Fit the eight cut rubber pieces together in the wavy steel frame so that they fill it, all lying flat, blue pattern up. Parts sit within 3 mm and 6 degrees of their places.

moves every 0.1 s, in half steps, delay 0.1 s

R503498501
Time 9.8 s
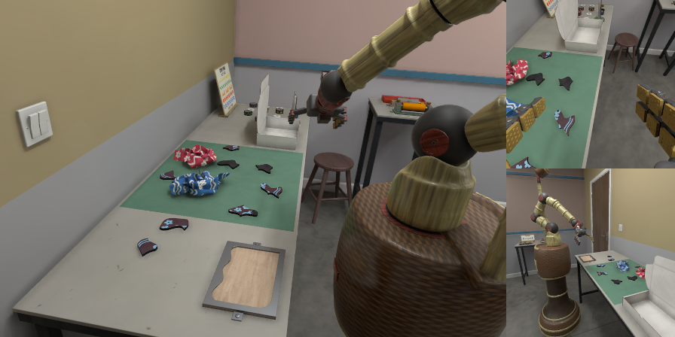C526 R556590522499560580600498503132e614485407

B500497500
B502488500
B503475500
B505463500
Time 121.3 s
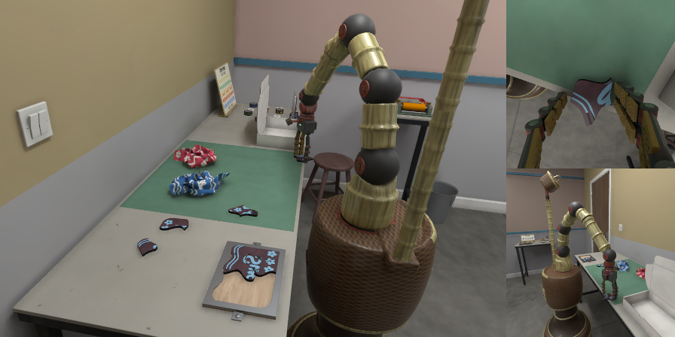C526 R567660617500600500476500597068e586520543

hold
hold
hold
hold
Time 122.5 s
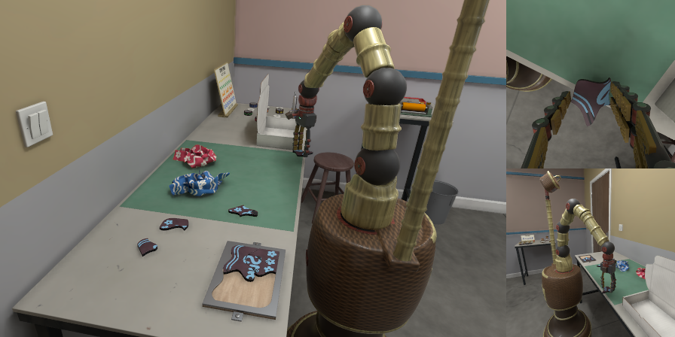C526 R564650608500600500461500592064e587514533

R443494387498430501500
R428494398498426501500
R413494412498424501500
R402490421498424501500
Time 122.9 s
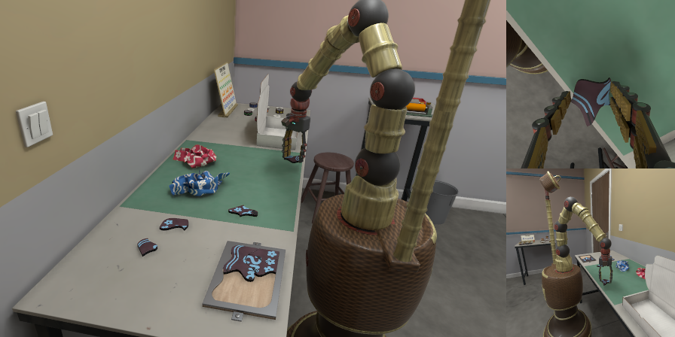C526 R549649585500600500418500557064e584508517

R393486421498426501500
R391484418498430501500
R394482411498434501500
R399482404498438501500
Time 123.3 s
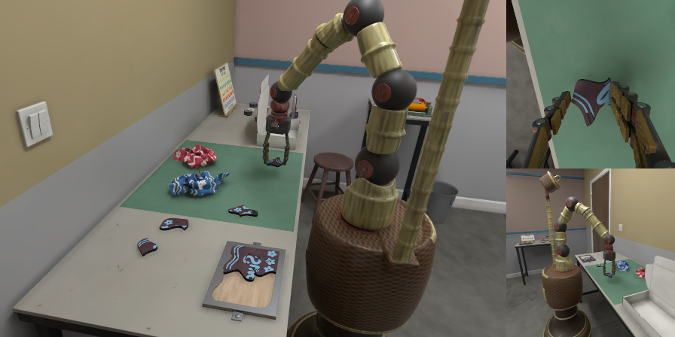C526 R528646569501600500401501512064e579507510

R405478398498442501500
R412474394497446502500
R419472390497450502500
R425472384498450504500
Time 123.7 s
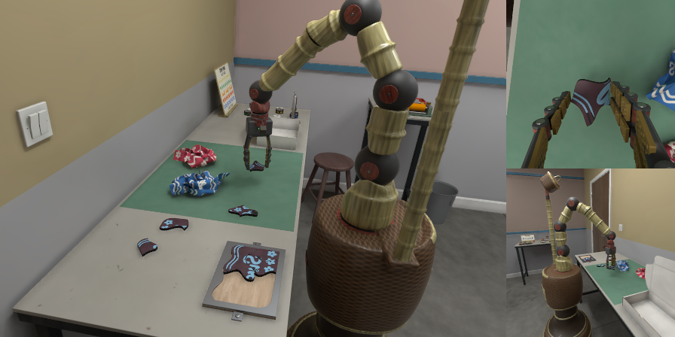C526 R512643551501600500403501478064e576506504

R432478377499452503500
R439484373498452501500
R449494370497452502500
R455500369497452502500
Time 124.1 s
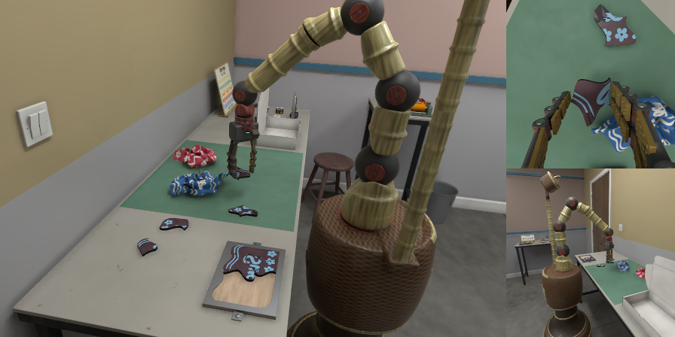C526 R497639523501600501418501443064e574505495

R466510367497454502500
R471514364498452501500
R480518363497452499500
R489516363496450500500
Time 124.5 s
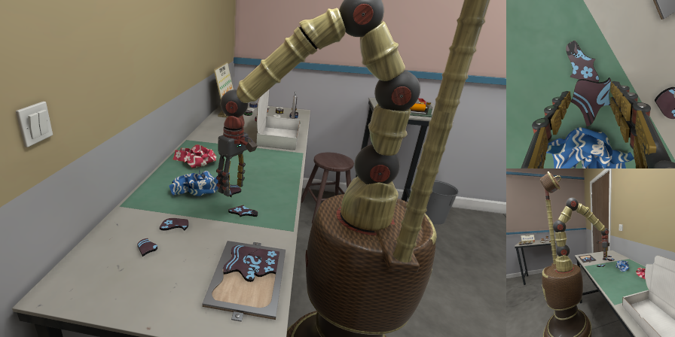C526 R492642500501600501438501422064e572505490

R498514362496448500500
R507510361497444502500
R516506361497442502500
R524504363497438502500
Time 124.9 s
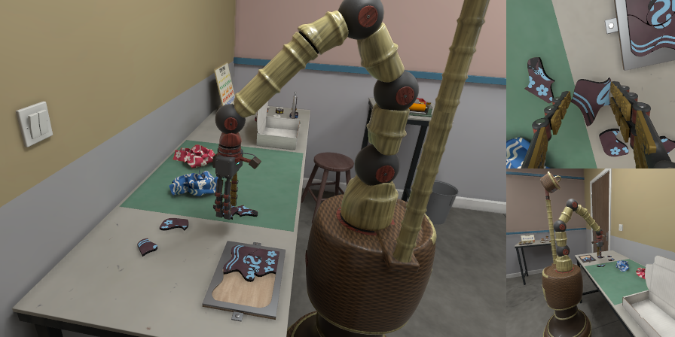C526 R492645469500600501476501403064e570506480

R532504365497434499500
R537506369497430499500
R536508372497426499500
R531510375496424500500
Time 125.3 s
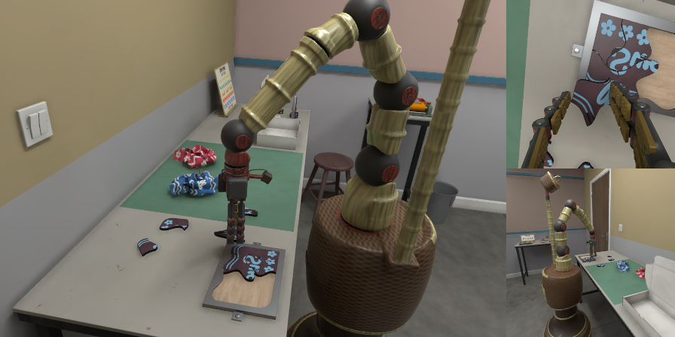C526 R499647442500600501523501403064e571507472

R517512383497428499500
R502518397497436499500
R490522420497452499500
R488526444497468499500
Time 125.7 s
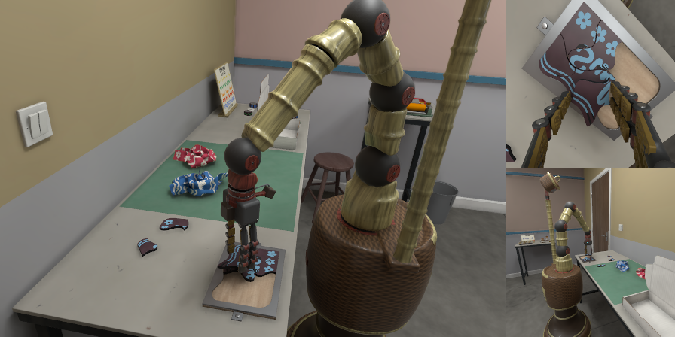C526 R500651421501600501563500422064e566511462

R493522472496484500500
R498514489
R502504499498498501500
R501500502
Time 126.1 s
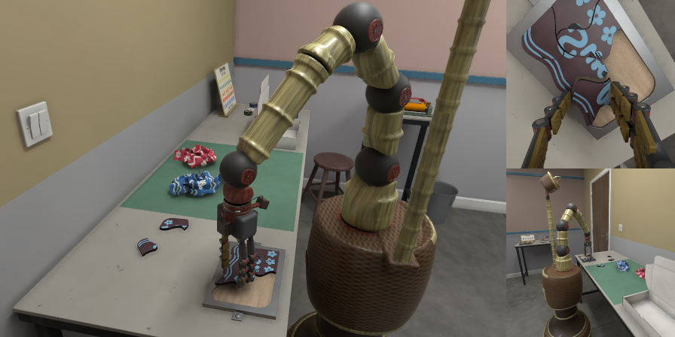C526 R499654418501600500568499427064e563512460

hold
hold
hold
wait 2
R503496505
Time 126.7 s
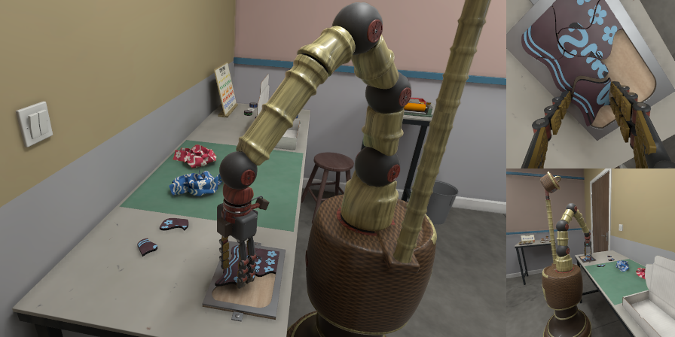C526 R499655418501600500569500427064e562513459

hold
hold
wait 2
R503500501
R503506501497500499500
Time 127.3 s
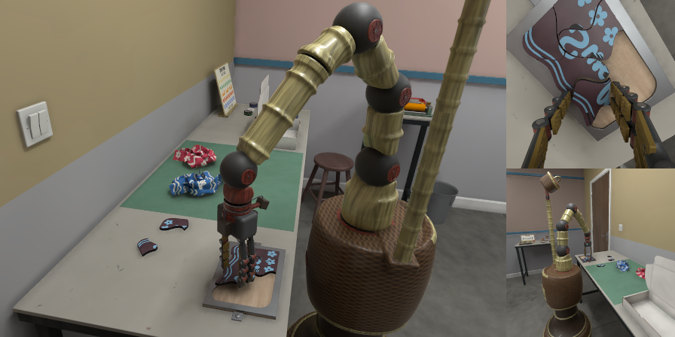C526 R499655418501600500569500427064e562513459

R503508501
R501508502
R502504503
hold
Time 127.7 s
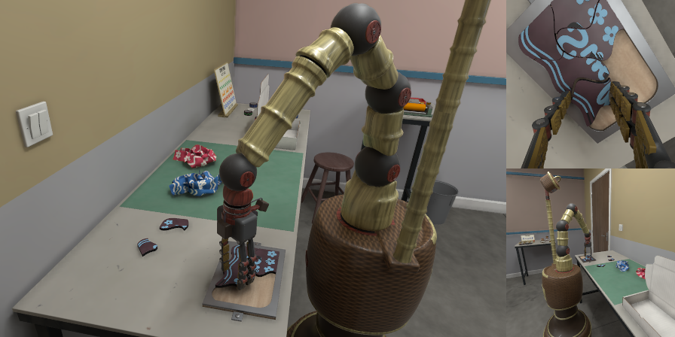C526 R499657418501600499569498427064e561513459

R502498503
hold
R502498503
hold
R500498504
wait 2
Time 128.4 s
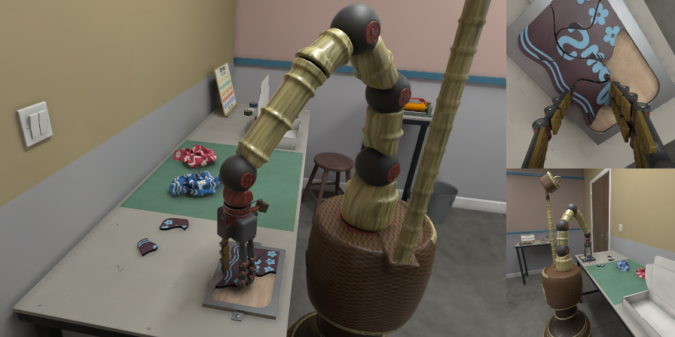C526 R499657418501600499569499427064e561514459

R502498503500500500510
hold
hold
hold
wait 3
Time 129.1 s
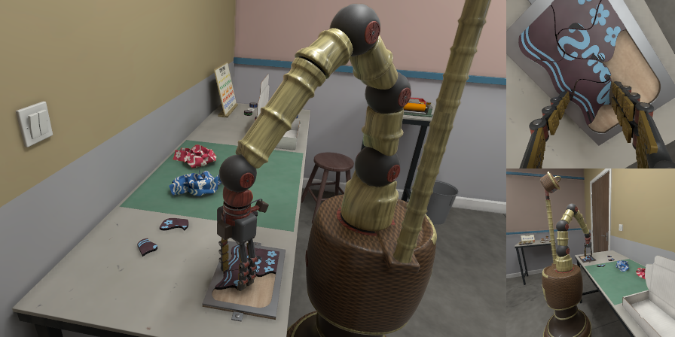C526 R499657419501600499569498427074e561514459

hold
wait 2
R501490502
R503480505
R502468520499504503500
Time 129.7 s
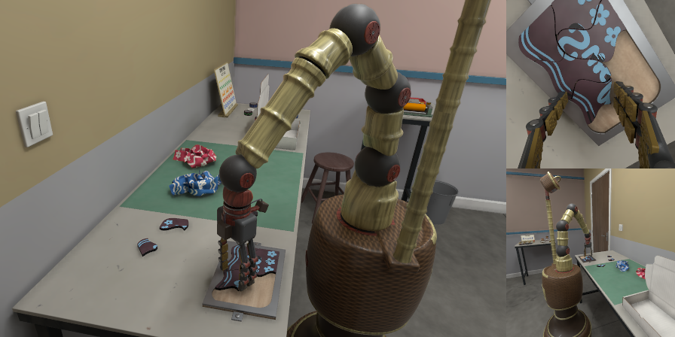C526 R499657419501600499569498427074e561513459

R506462541498508504503
R505460571497514506500
R505462599498518508500
R504468621498524508500
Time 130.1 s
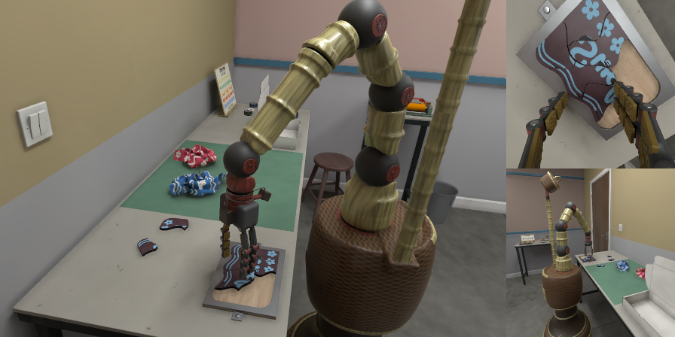C526 R499650428498600497563499423075e570508469

R503474631500526507500
R499480635500528504500
R495484638502528503500
R495492638503528501500
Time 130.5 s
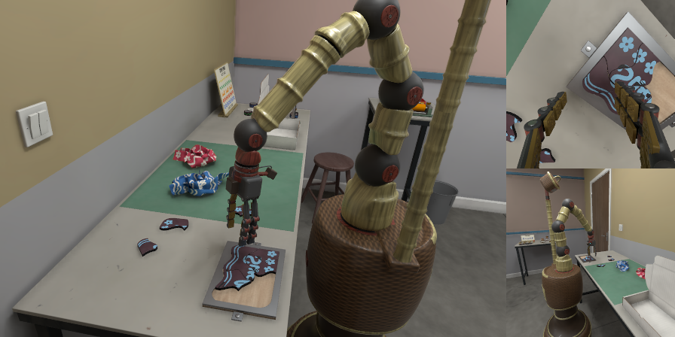C526 R500646451493600496551500414077e578505477

R501498639504528500500
R507504638503526498500
R515508635505526497500
R519510623504524495500
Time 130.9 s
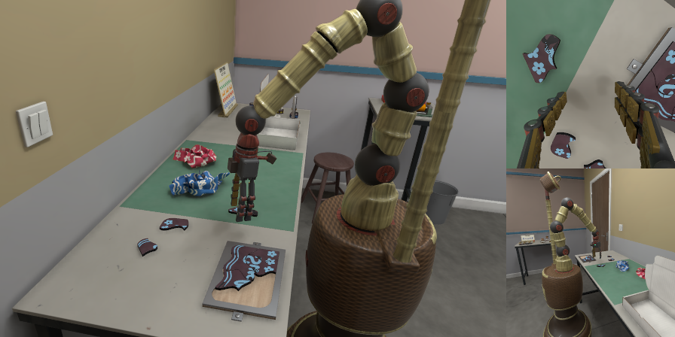C526 R499645478493600498534500406077e581504484

R521510606504520495500
R518508578504516495500
R513506550503510498500
R507502524
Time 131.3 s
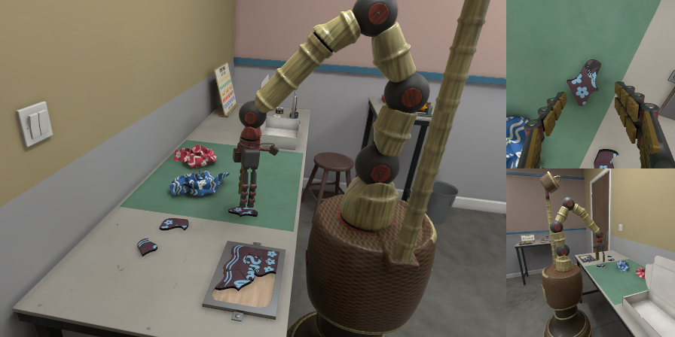C526 R503648499496600499520500402077e580505488

hold
R503496501502500499500
hold
R501498502
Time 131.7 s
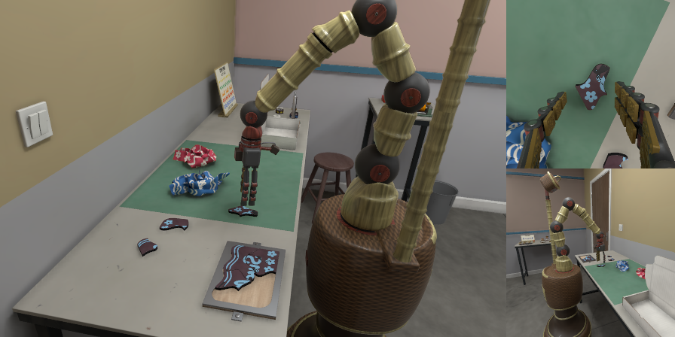C526 R504648502496600500518501402077e580505489

R501502502
R501508502
R503518501501502497500
R503528501500502496500
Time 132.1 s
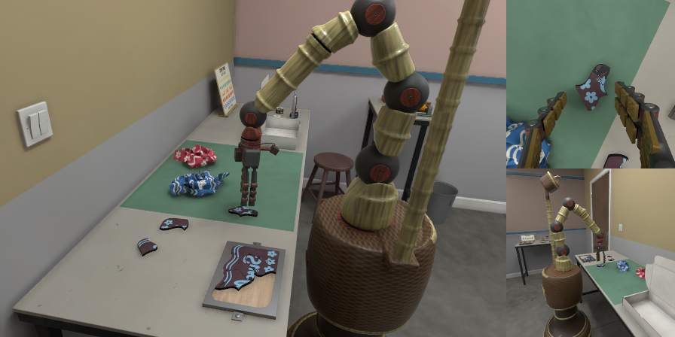C526 R504650502496600500518501402077e578506489

R503536501499502494500
R501536502
R503530501499502498500
R503520501
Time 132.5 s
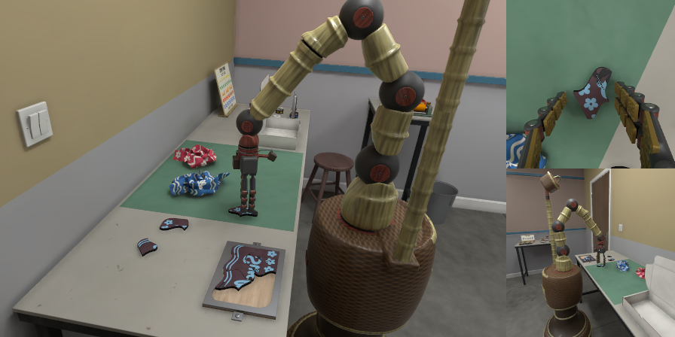C526 R504657502500600500517500401077e570508490

R503510501
R503506501500500500500
hold
hold
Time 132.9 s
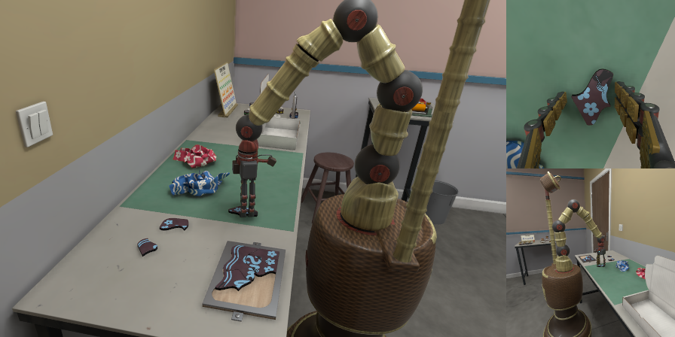C526 R504660502501600500516500401077e569509490

hold
R501496502500500500482
hold
hold
hold
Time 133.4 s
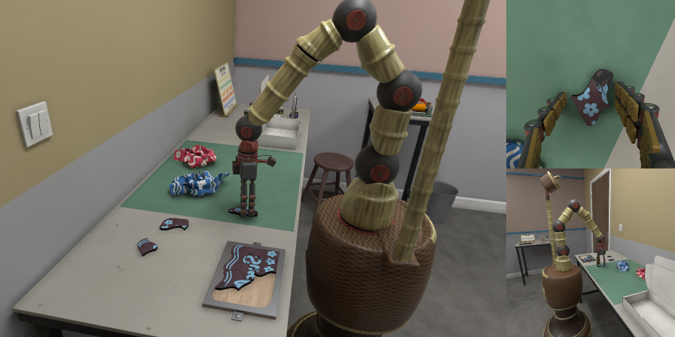C526 R504660502501600500516500401077e569509490

hold
hold
hold
hold
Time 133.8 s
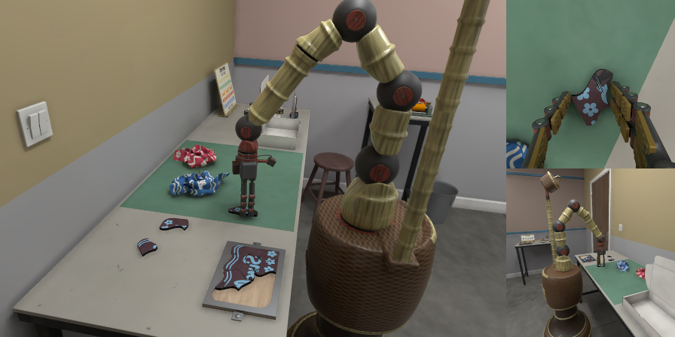C526 R504660502501600500516500401063e569509490

hold
hold
R503490501
R503482501
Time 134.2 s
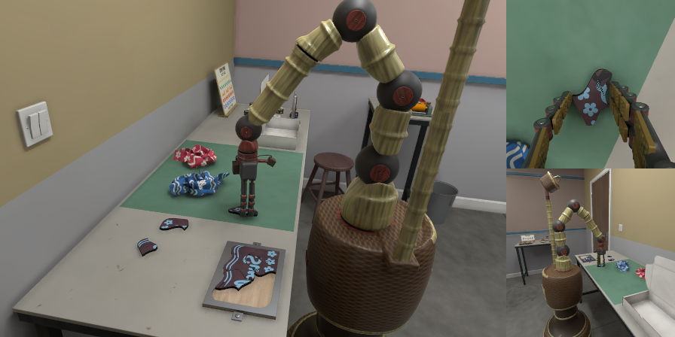C526 R504660502501600500516500401061e569509490

R501466497500502500500
R499456491500508500500
R495454475500520500500
R492460456500534500500
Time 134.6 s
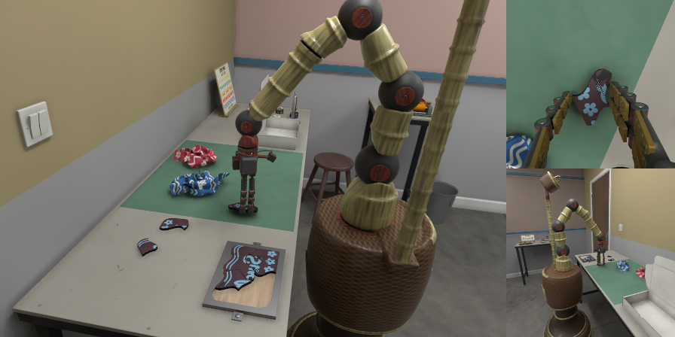C526 R504653500501600500513500401060e574506489

R487474431500550500500
R485484411498564501500
R487490399497572499500
R492488396497576499500
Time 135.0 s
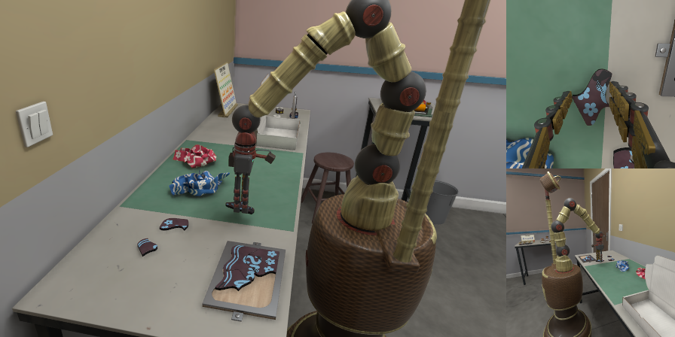C526 R501649488500600501482501402060e575506486

R499486392498576501500
R503484391498576501500
R509486390497576502500
R515488391496576500500
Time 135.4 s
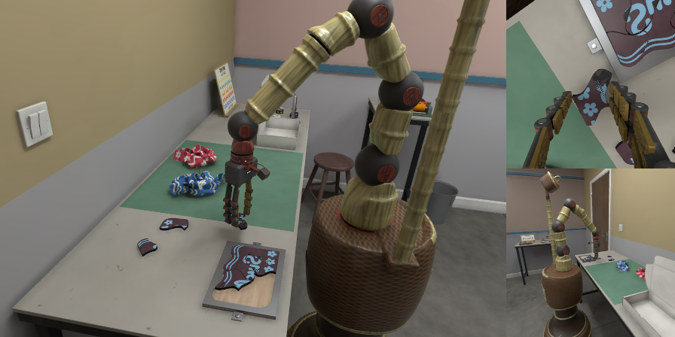C526 R500647467501600501435501424060e575506480

R520492393496576500500
R526494394497576499500
R531500398497576499500
R534502401497576499500
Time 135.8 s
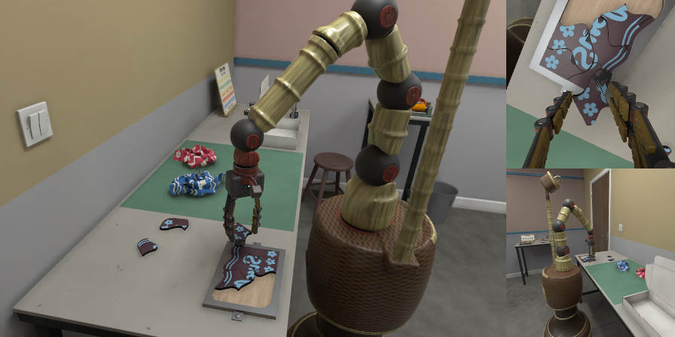C526 R504645442501600501403501474060e575506472

R538504408497576499500
R541506411497576499500
R539514421497570499500
R537520432497562499500
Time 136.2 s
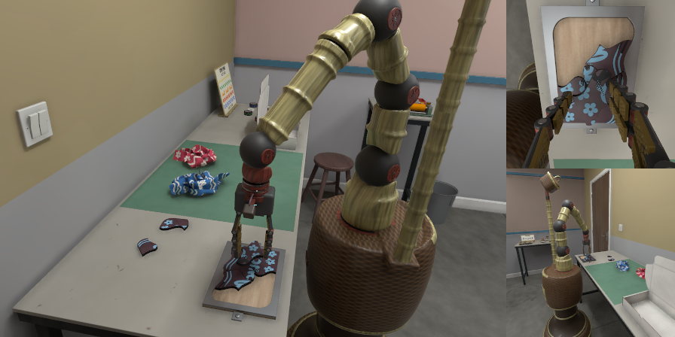C526 R510647426501600501402501520060e575507468

R529524450497546499500
R518524468498532501500
R511522487498516501500
R505516497
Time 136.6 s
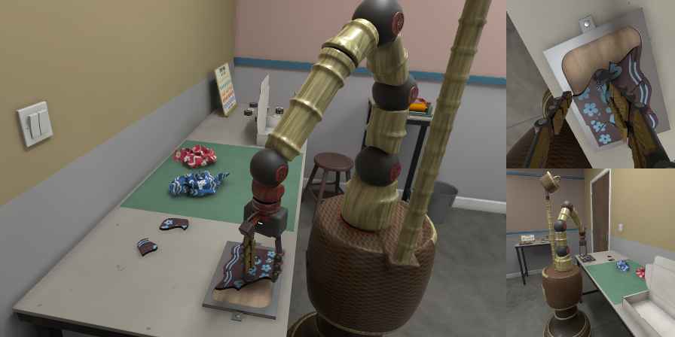C526 R516651415501600501414500552060e573509462

hold
hold
hold
R503498501
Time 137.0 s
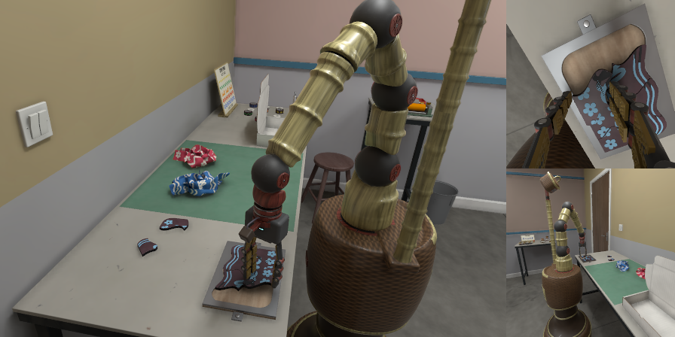C526 R516654414501600500416500554060e572510461

hold
hold
hold
R501500502
R501506502
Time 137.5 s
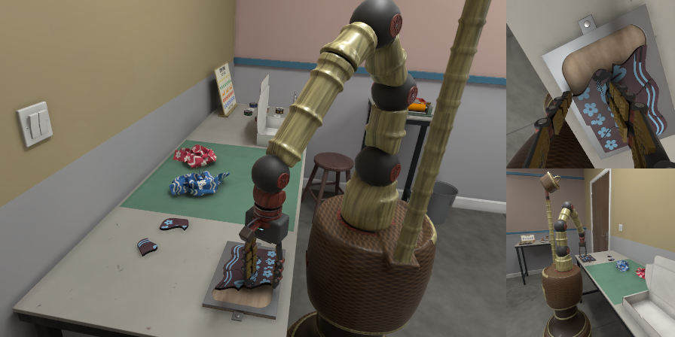C526 R516654414501600500416500554060e572510461

R501508502
R501508502
R501504502
R502502503501500502500
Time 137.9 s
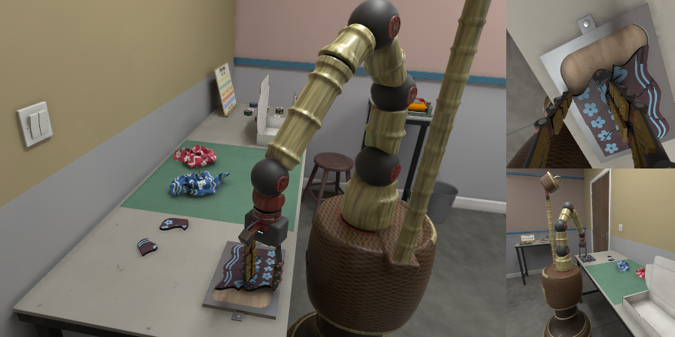C526 R516657414501600500416500554060e571511460

R502500503
R502500503
R502500503
hold
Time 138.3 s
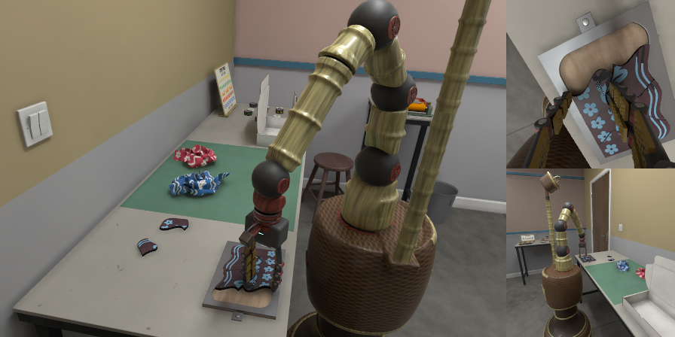C526 R516657414500600501416500554060e571511459

R502498503
hold
hold
R502496503500500500510
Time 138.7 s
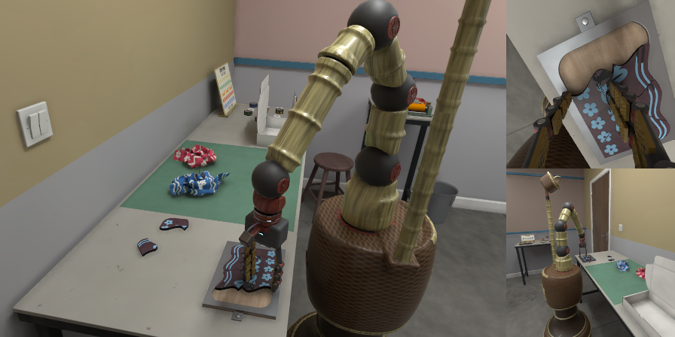C526 R516657414500600501416500554062e571511459

R502496503500500500508
hold
hold
hold
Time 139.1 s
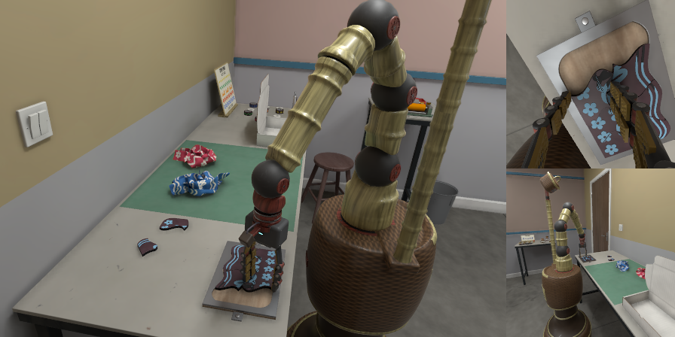C526 R516657415500600501416500554066e571511460

hold
hold
hold
R501490502
R499482503
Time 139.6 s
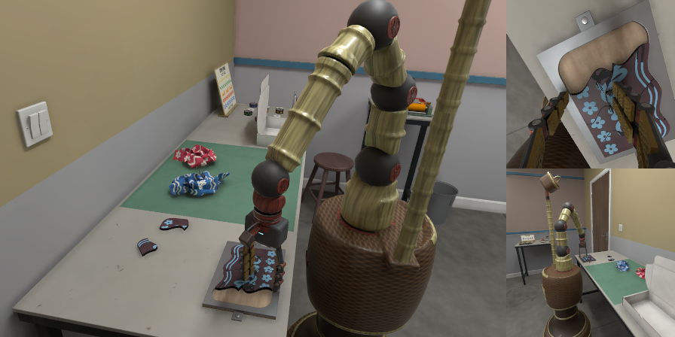C526 R516657415500600501416500554070e571511460

R491472512498498501500
R479464524498494504526
R458462543495492508500
R439464559494488510500
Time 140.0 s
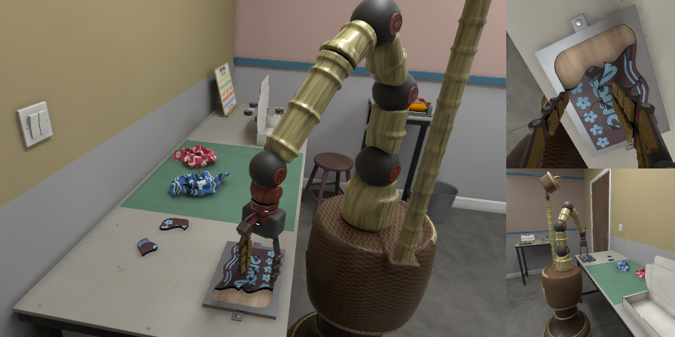C526 R511651419498600499414499551070e574508464

R423470573495484515500
R413472581495482519500
R411478585497482523500
R410480588499484526500
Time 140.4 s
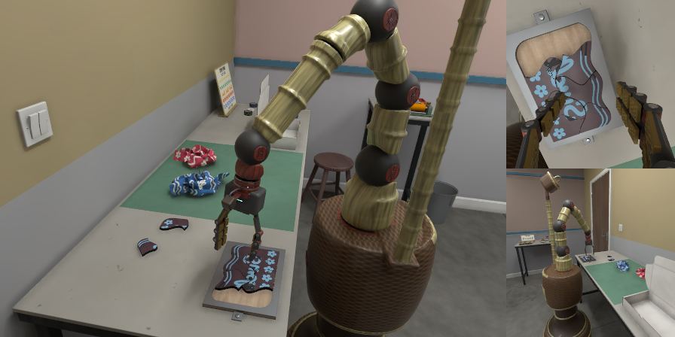C526 R497647432489599494410492542085e574507470

R410486588501484530500
R410492588504484530500
R410498588506484526500
R407502587508484525500
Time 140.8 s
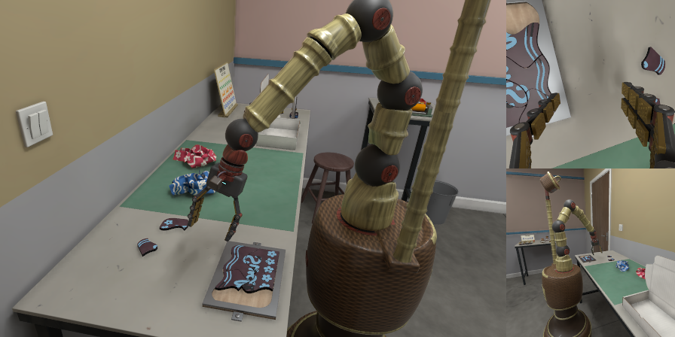C526 R476645451470595492408474530096e571508477

R408506589510484522500
R412512587515486517500
R419512580514488512500
R431512568512490509500
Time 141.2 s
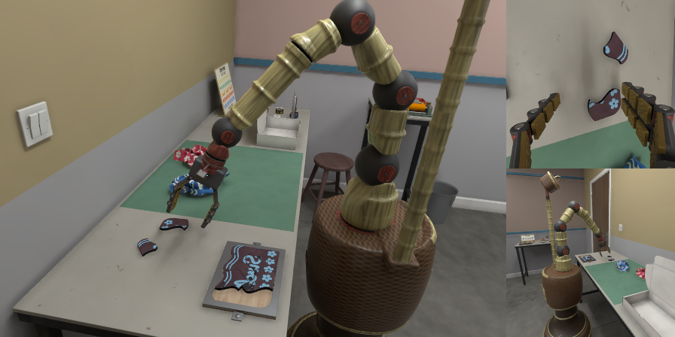C526 R460647466461592495409463519096e564510479

R452508552509492507500
R471504533506494506500
R489502516
hold
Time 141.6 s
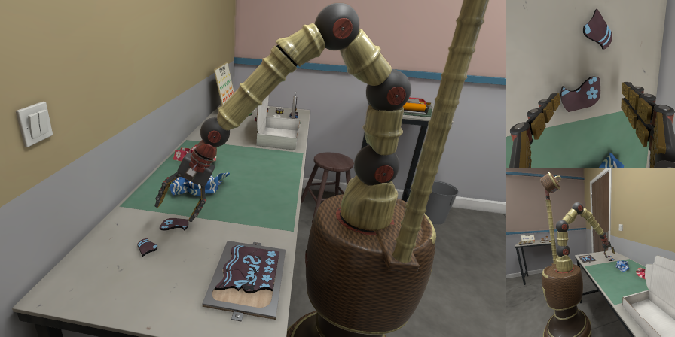C526 R451649475458591497410458512096e557513482

hold
R501496502
R501496502
R501498502501500495500
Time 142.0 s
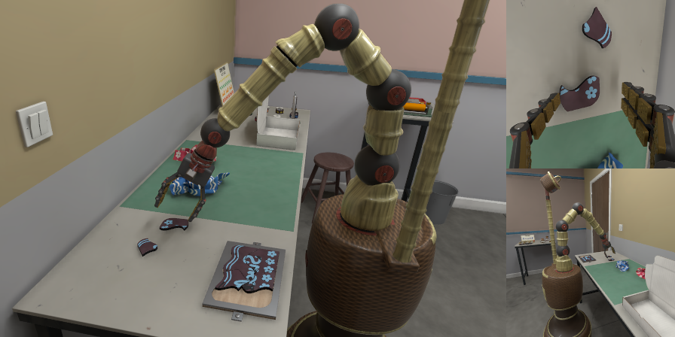C526 R451649475457590497410458512096e556514482

R499504503502500487500
R497514502502500476500
R495528503502502460500
R493532504502502452500
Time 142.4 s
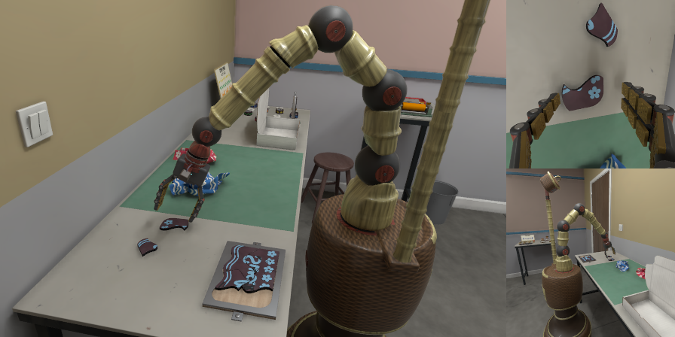C526 R450652476473596498404473512096e548517481

R496536505502502452500
R499532503501500462500
R501524502501500478500
R504514502501500490500
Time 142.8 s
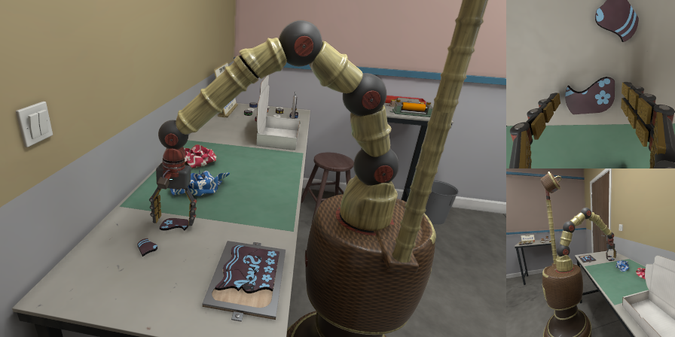C526 R449659476500600500401500512096e533526481

R504506502
R501502502500500500482
hold
hold
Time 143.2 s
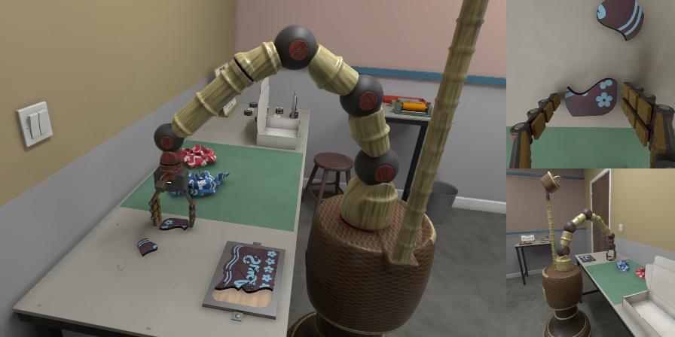C526 R449661476501600500401501512096e532527481

R503498501
hold
hold
hold
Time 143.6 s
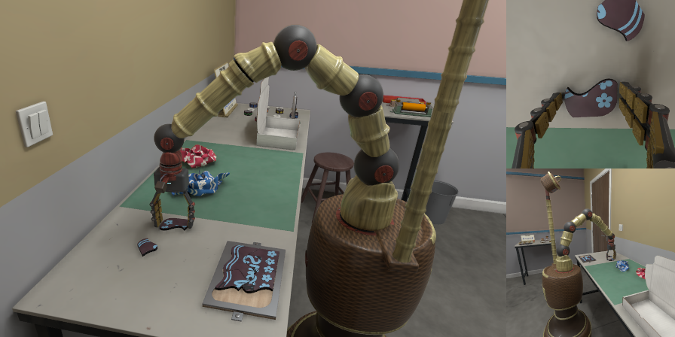C526 R449661476501600500401501512086e532527481

hold
hold
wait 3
R501490502
R503480501
